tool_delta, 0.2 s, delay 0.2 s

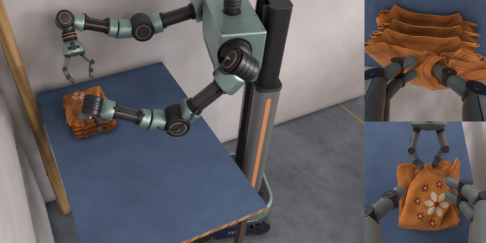R -411 990 1329, 27 77 -58, -91 0 -42, 59, tips 0 -39 145, 12 38 147, -12 38 147. L -373 1105 1226, -23 74 63, -91 7 -42, 24, tips 0 21 146, 12 -20 147, -12 -20 147. Base. Camera 1201, 0 68 73, 100 0 0

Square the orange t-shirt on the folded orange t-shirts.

R500500500500500500501t500500500i500500500m500500500 L492502507500500500499t500500500i500500500m500500500 B500500500
